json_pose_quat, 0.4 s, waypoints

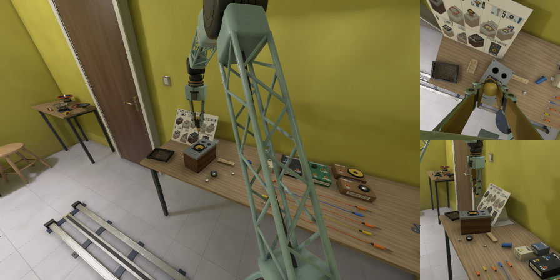R 882 -96 314, 0 0 -100, -59 -81 0, 30. Base. Head -24 32. Camera 62 174 722, 77 -34 -54, -40 -92 0
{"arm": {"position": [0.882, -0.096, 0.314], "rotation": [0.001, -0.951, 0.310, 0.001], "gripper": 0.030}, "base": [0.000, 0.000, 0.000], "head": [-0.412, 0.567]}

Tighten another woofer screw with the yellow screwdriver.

{"arm": {"position": [0.883, -0.095, 0.315], "rotation": [0.001, -1.000, -0.009, 0.001], "gripper": 0.022}}
